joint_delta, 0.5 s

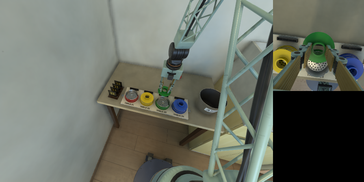R joints -14 35 126 0 18 15, 626 152 104, 3 0 -100, 0 -100 0, 43. Torso joints 155. Base. Camera 52 230 758, 60 16 -79, 26 -97 0

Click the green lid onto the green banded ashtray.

R486485587507445506494 B500500500
